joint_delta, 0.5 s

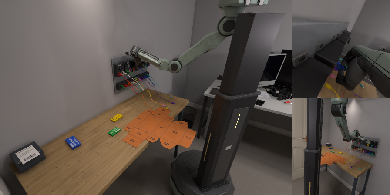R joints -54 42 70 -48 -104 93, 606 441 297, 27 6 -96, 62 -77 13, 5, tips 23 39 128, 24 72 130, 8 54 75, -14 52 67. Torso joints 784. Base. Camera -739 787 689, 85 -26 -45, -30 -96 0

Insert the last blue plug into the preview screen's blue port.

R500534437505494570495t505530482i507472480m500500500r500501500 B500500500
